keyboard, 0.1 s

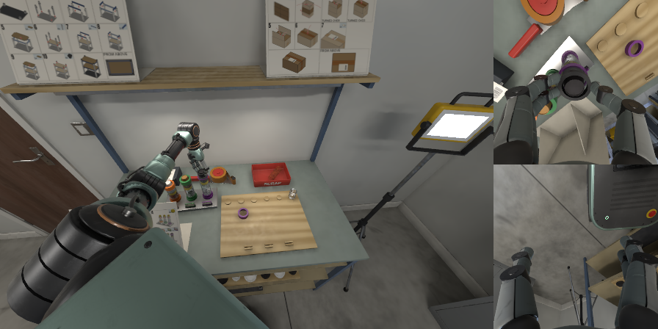R 241 1058 -225, 11 99 9, -79 4 61, 126, tips 0 -75 146, 12 74 147, -12 74 147. L -234 615 602, 7 100 -7, 76 -10 -64, 43, tips 0 30 145, 12 -30 146, -12 -30 146. Base. Head 35 43. Camera 1699, 0 69 73, 100 0 0

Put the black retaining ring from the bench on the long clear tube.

L> f3 x15
